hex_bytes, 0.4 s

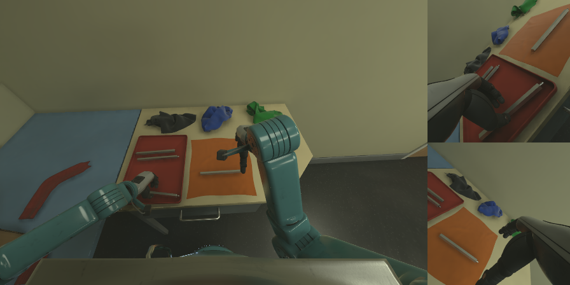R 85 403 279, 0 100 0, 0 0 100, 96, tips 15 -12 123, 21 106 124, 4 106 125. L -236 589 231, 0 100 1, -11 1 -99, 23, tips 15 -28 124, 21 -66 125, 4 -66 125. Base. Head 0 52. Camera 1427, 0 78 62, 100 0 0

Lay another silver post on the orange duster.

80080080080080080000080080080080080080080080080080181686E7E07E8800C31800800800800800800800800800800800800800800
